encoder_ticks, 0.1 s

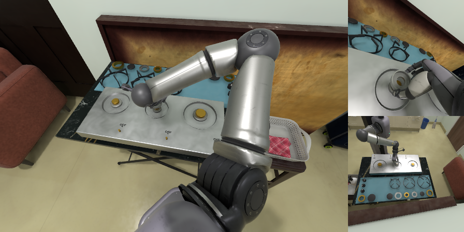R joints 137 52 35 127 -111 -85 153, 457 -241 836, 29 6 -96, 19 -98 0, 32, tips 11 8 105, 12 68 105, 5 38 53, -9 37 46. Torso joints 631. Base. Head -40 55. Camera 106 -48 1293, 44 -37 -82, -64 -77 0
3612,2638,2452,3497,789,1082,3793,32,11,8,105,12,68,105,5,38,53,-9,37,46,631,0,0,2048,1593,2674

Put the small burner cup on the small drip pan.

3599,2644,2442,3503,765,1098,3813,17,13,28,102,15,48,101,5,37,54,-9,37,46,631,0,0,2048,1594,2674
